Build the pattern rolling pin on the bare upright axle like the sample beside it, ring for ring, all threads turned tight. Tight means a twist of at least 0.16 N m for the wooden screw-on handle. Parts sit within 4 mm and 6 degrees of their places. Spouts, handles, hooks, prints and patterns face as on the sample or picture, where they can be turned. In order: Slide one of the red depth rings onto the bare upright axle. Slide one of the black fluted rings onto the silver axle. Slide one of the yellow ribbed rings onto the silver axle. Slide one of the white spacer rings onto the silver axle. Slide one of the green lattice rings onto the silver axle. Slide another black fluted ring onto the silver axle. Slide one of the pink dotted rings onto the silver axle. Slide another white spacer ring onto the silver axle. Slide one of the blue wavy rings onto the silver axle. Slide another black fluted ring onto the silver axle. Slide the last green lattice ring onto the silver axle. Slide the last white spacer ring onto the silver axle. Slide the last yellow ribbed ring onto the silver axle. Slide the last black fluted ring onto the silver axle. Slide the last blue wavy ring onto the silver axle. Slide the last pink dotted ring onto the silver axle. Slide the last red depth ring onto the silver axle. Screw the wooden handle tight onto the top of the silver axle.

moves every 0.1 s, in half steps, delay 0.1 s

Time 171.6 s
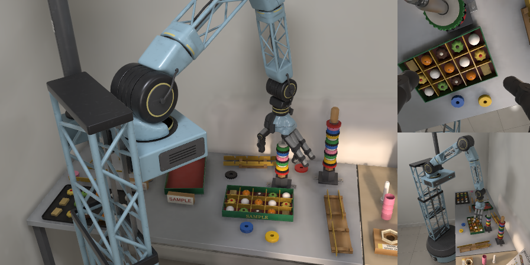C531 R560757628499600499581500442114t500427677i530621660m500564678r470624657e536577609

R479550402500478500500t500508500m500488500
R479554402500478500500t500509500m500488500
R481554403500478500500t500509500m500489500
R482556406500480500500t500509500m500495500
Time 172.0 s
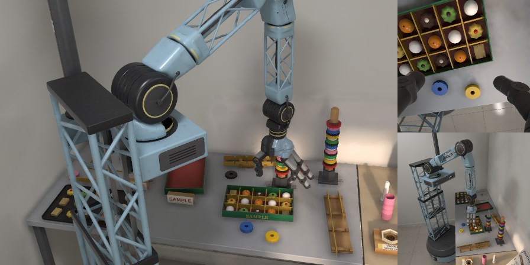C531 R556767609500600500589500454094t500435676i530621660m500552678r470624657e547584601

R482560406500482500500t500509500m500495500
R483562408500482500500t500510500e543566478
R484562420500486500500t500509500e536570484
R486556434500490500500t500510500e532564484
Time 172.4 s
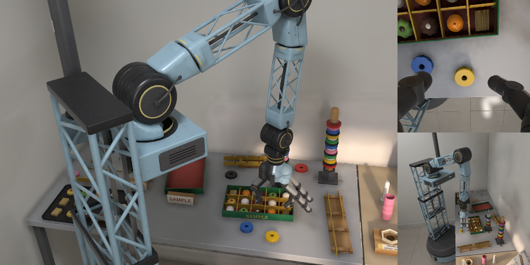C531 R552781586500600500595500470074t500446676i530621660m500543678r470624657e558597593

R491542452501494498500t500502500i500503498m500495499r500499501e524550487
R495526473501496498500t500501500i500503497m500499500r500501500e513532495
R497512488t500502500i500503497m500501500e504516500
Rt500504500e499506502
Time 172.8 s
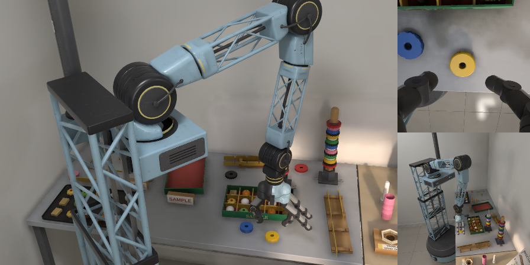C531 R549791576500600501597500476064t500452676i530623659m500540678r470624657e564608590

hold
Rt500502500
R500502500t500502500m500498500
R500510500
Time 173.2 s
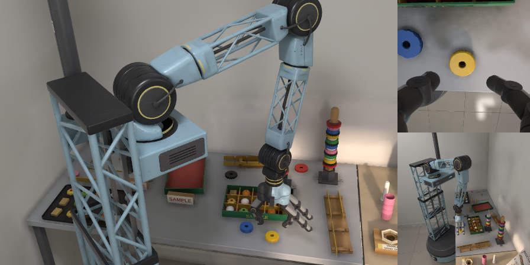C531 R549791575500600501597500476064t500455676i530624657m500542678r470625657e564608590

R500520500t500505499i500497502m500493499r500497503
R502536501t500501500i500501500m500499500r500499500
R501550503t500504499i500499501m500495499r500498501
R499552502t500501500i500502499m500502500r500501499
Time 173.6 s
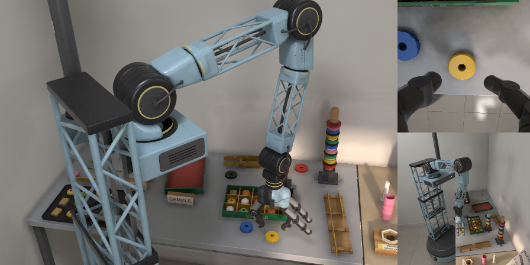C531 R549796575500600501597500476057t500458676i530623658m500538678r470624658e564613591

R500544500498500499500m500499500
R500532500t500504501m500496501
R498520499t500505500
R500508500
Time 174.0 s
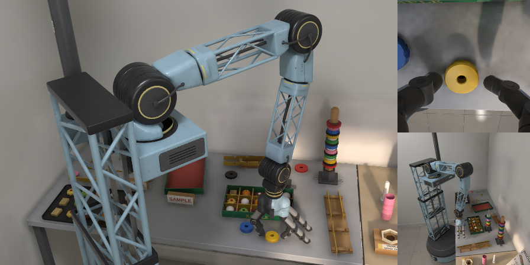C531 R549806576500600500597500475054t500459676i530625657m500537678r470622659e565623593

Rt500505500m500495500
Rt500505500m500495500
Rt500501500m500499500
Rt500503499i500499501m500494498r500501499
Rt500505498i500495504m500490497r500497502
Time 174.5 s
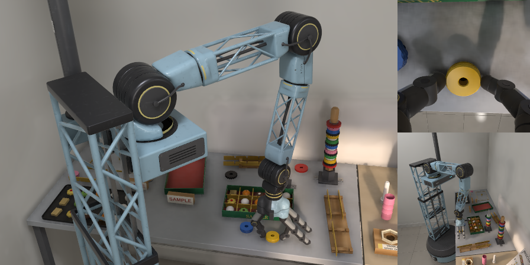C531 R549807576500600500597500476046t500464676i530625657m500533679r470623659e565624593

Rt500507498i500491507m500487496r500492506
Rr500491507
Rt500508498i500492506m500488497r500494505
Ri500492506r500497502
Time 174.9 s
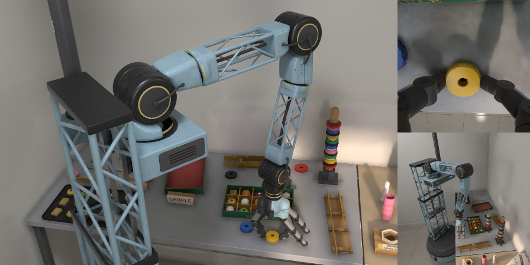C531 R549807576500600500597500476044t500464675i530617663m500531677r470612667e565624593

Ri500492505
Ri500492505r500499501
Ri500492505r500497502
Ri500492505
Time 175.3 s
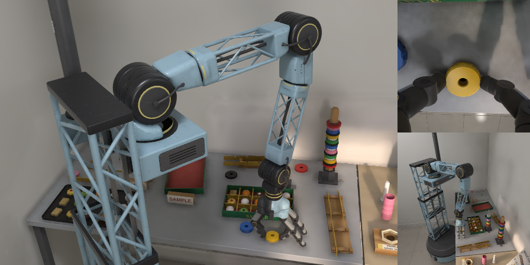C531 R549807576500600500597500476044t500464675i530608669m500531678r470609670e565624593

R500492500i500492505r500498501
R501480503
R503466508r500499500
R502456514i500499500r500497502
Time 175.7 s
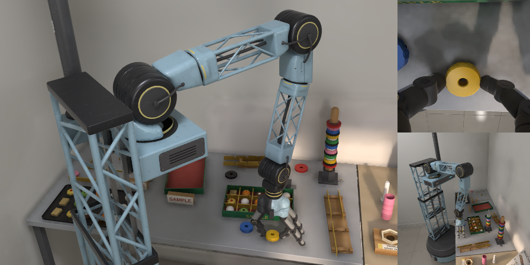C531 R549805576500600500597500476044t500464675i530599675m500531678r470606671e565622593

R502462514499498502500r500496502
R504474511
R502488505i500498501
Ri500497501r500497501
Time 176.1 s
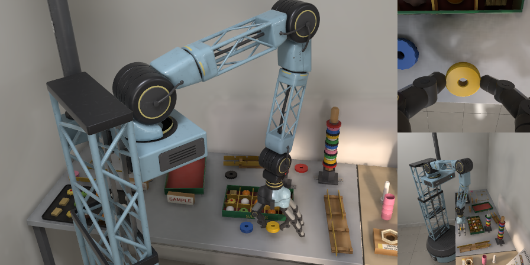C531 R550797578500600499597500476044t500464675i530598675m500531678r470602673e563614594

hold
Rr500496502
R502498501r500496502
R502488505
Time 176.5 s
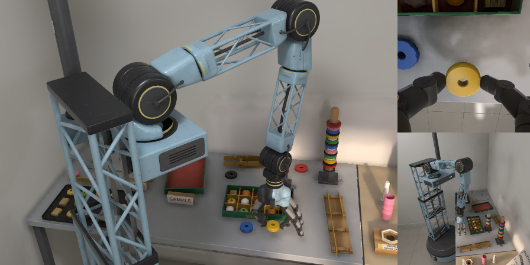C531 R550797579500600499597500476044t500464675i530595676m500531678r470598675e563613594

R504474515501498498500
R506452529500496500500
R511434543500494500500
R516420556500492500500
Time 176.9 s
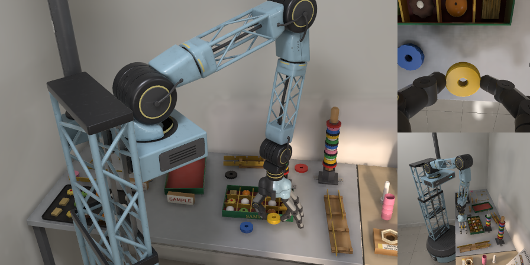C531 R551789583500600500598500478044t500464675i530595676m500531678r470596676e561607595

R517414563500490500500
R519414568500490500500
R518416570499488502500
R519418573499488502500
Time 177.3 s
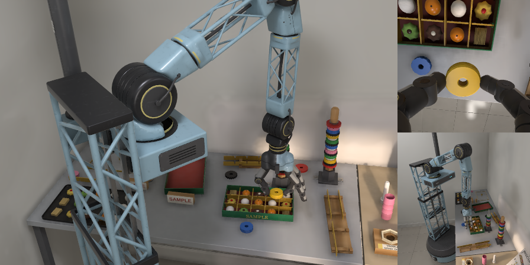C531 R555771597501600500599499486044t500464675i530595676m500531678r470596676e552588597

R519418575500488500500
R520420575500488500500
R521422578502488501500
R521424578502488501500
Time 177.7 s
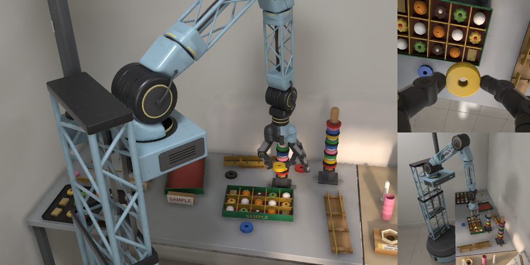C531 R559753614500600500600500495044t500464675i530595676m500531678r470596676e542572597

R522426581500490500500e472458489
R521430584499490502500e477466494
R522434583499492502500e478476499
R522444581500492500500e480484504
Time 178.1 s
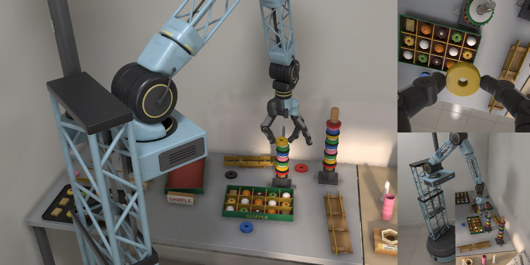C531 R564737632500600500600500503044t500464675i530595676m500531678r470596676e535563595

R519456575e488494508
R514472557500496500500e494500508
R508486535e497502507
R504496515
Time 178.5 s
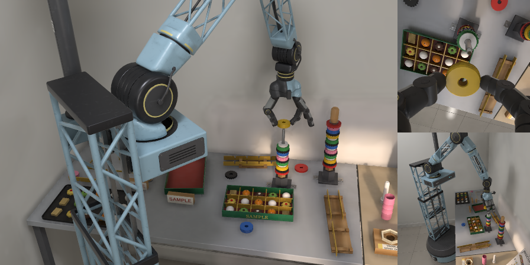C531 R568729646500600499600500507044t500464675i530595676m500531678r470596676e532561597

R503498503
hold
hold
R501506512
R503512521
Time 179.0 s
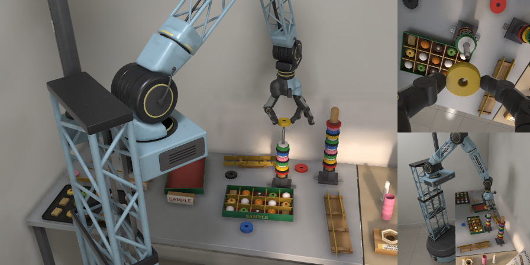C531 R568728647500600499600500507044t500464675i530595676m500531678r470596676e532561597

R505520528
R505524527
R501526516
R500528504
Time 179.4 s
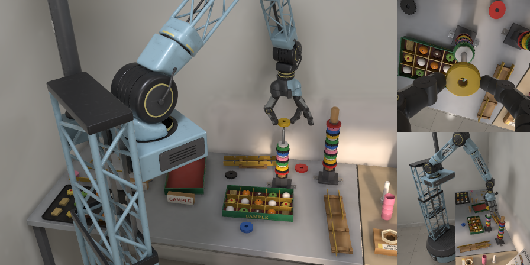C531 R569732652500600499600500507044t500464675i530595676m500531678r470596676e533566601

R500528500
R500528500
R500536500
R500544500
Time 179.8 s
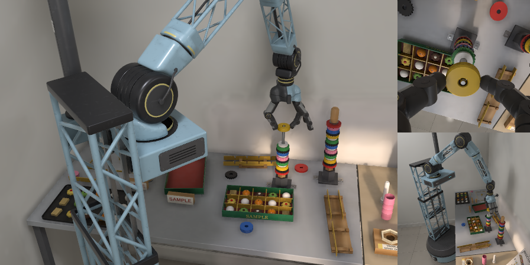C531 R569738653500600499600500507044t500464675i530595676m500531678r470596676e535570604

R500556500
R500560500
R499548497
R500528500
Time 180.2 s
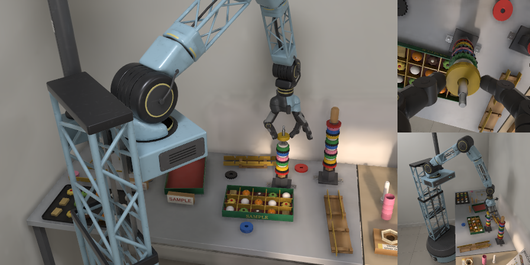C531 R569750653499600499600501507044t500464675i530595676m500531678r470596676e538579608

R500512500
hold
hold
hold
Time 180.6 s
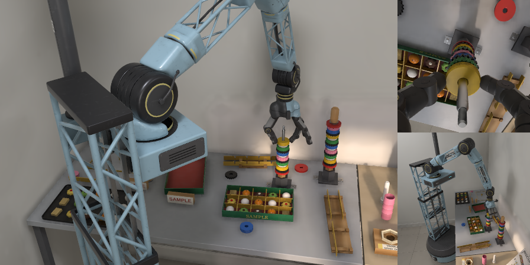C531 R569754653500600499600500507044t500465675i530595676m500531677r470596676e538582610

R500498500t500506499m500492499r500499500
R500496500t500502500m500497500
Rt500499500m500500499r500501500
R502496501m500500499r500501500
R500494509t500499500m500500499
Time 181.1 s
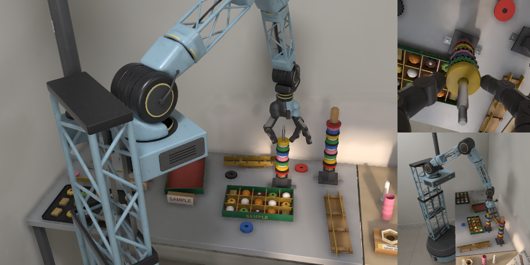C531 R569754653500600499600500507045t500464676i530595676m500533678r470595676e538582610

R496492522t500499500m500501500
R485492542t500497500m500503500
R473498558t500501500i500509496m500501501r500508496
R456514568500502500500i500519490r500516491
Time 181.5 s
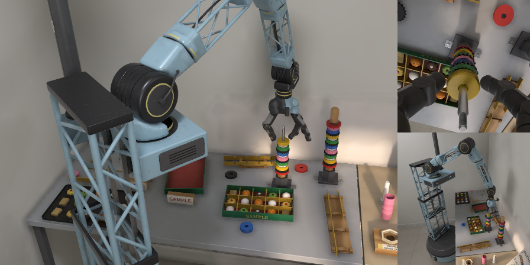C531 R569752656500600499600500507047t500463676i530595676m500533677r470596676e536582612

R441530565500506500500i500523486r500521487
R431542554501508498500t500501500i500518487r500519487
R424550540501510498500i500510492m500501500
R420556529500510500500i500507494r500507493
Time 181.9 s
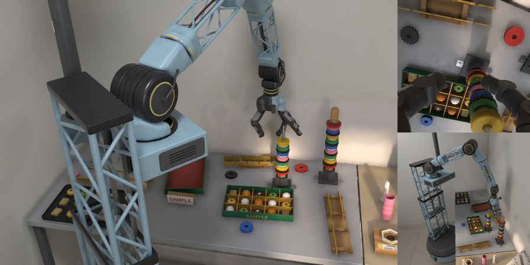C531 R556758672500600499600500503047t500464676i530617664m500534678r470616664e528588623

R420558521502510501500i500505496r500504496
R421560510503510499500r500505496e460536543
R420562503501510498500e458538543
R422566497500510500500e457544542
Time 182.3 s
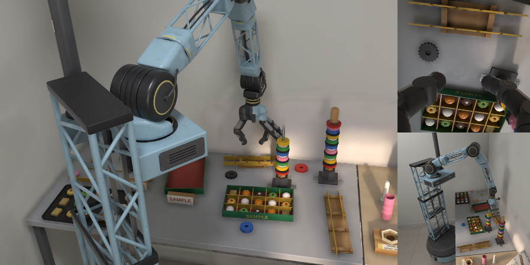C531 R539771676500600500600500495048t500464676i530624657m500535678r470620661e518596634

R428568493502510501500
R440564492502508501500
R453556492500506500500
R468542494
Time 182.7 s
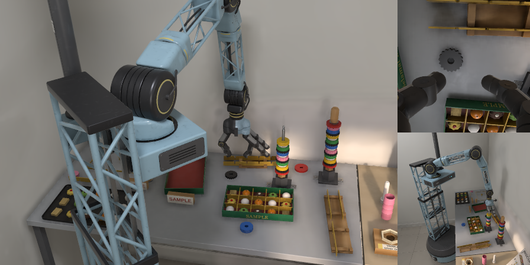C531 R523785676500600500599500488048t500464676i530625657m500535678r470625657e510606642

R481526498
R491510500
hold
hold
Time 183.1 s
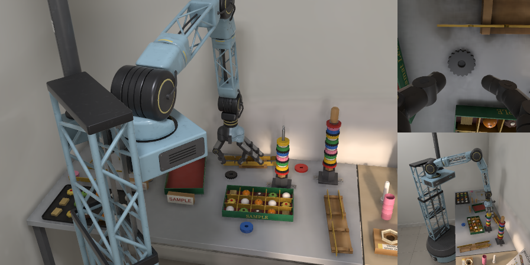C531 R518792675500600500599500486048t500464676i530624657m500535678r470625657e506611645

R500508500t500501500m500498500
R500520500501500498500t500504500m500495500
R499536497t500502500i500499500m500495499r500498502
R498548499501500498500t500500501i500500499m500499500r500499500
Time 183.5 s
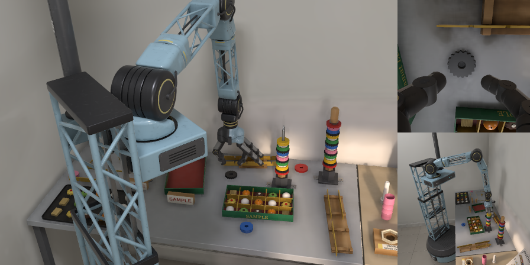C531 R518794675500600500599500486046t500464676i530625657m500533678r470625657e506613646

R500548500t500502500i500501499m500499500
R500540500501500498500i500501500m500496499r500499500
R499528497t500501500i500501500m500499500r500502499
R500518500t500504500m500496500
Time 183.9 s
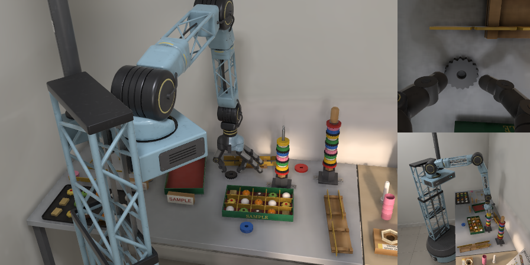C531 R518804675501600500599499486041t500466676i530625656m500530678r470623657e505622648

Rt500505500m500497501
R501502498m500496500
R501502498t500505500m500501500
Rt500505500
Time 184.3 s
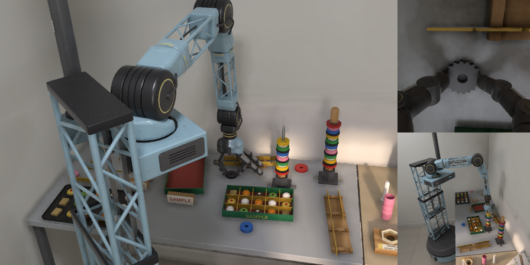C531 R518806675501600500599499486036t500469676i530625657m500528678r470625657e505624648

Rt500505500
Rt500506500
Rt500506500
Rt500506500m500499500
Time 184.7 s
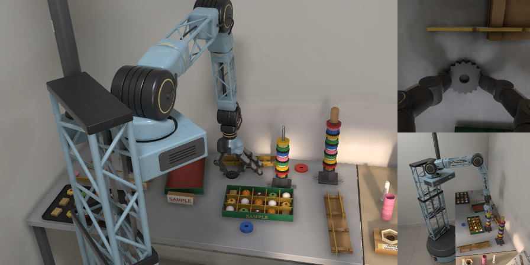C531 R518806675501600500599499486036t500472676i530625657m500531678r470625657e505624648

Rt500506499
Rt500507499
Rt500507499m500499500
hold
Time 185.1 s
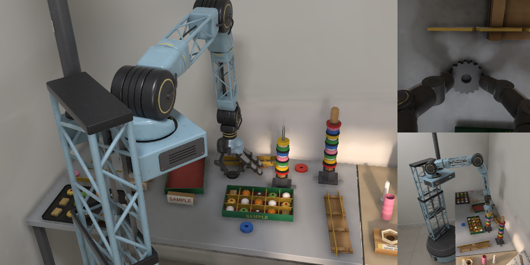C531 R518806675502600500599498486033t500475676i530625657m500531678r470625657e505624648

Rt500505500
Rt500499500
R502496496t500502499i500499501m500494499r500499500
R501484494t500505498i500496504m500490497r500496503
R500466491t500508497i500492507m500487496r500492507
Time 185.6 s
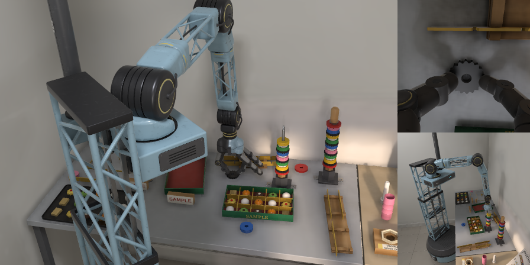C531 R518805675501600500599499486028t500480676i530625657m500531678r470624658e505624648

R501454489t500508497i500491507r500492506
R502460490i500492507r500494505
R502472492i500492506r500495504
R500486496i500492505r500493504
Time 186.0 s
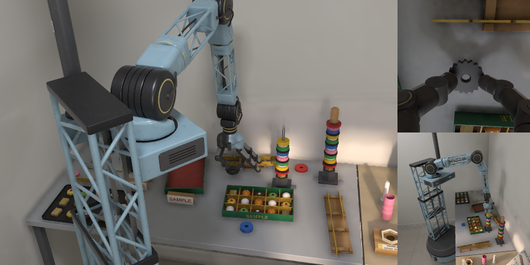C531 R518797673502600500599498486028t500480676i530615665m500530678r470613667e505616647

Ri500492505r500496503
Ri500493504
Ri500493504
R501496498i500493504
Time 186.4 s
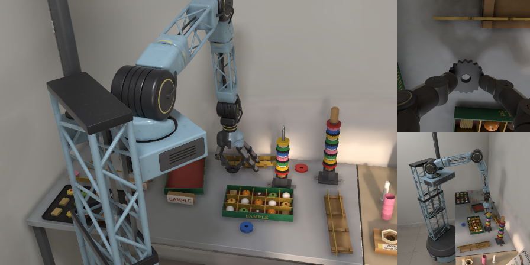C531 R518796672502600500599498486028t500480676i530606671m500530678r470606672e505614647

R503488495
R502474490i500496502
R503450484500498500500
R506428477500496500500
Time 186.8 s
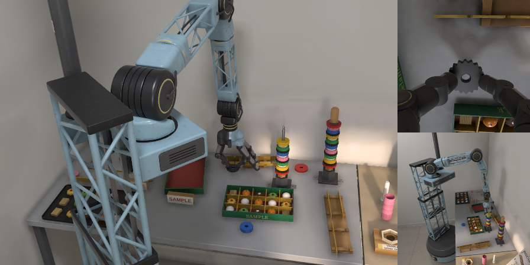C531 R518793671502600500599498486028t500480676i530600675m500530678r470608671e505611646

R512410470499496502500i500498501
R514402465499496502500
R518398466499494502500
R522398466499494502500e520406443
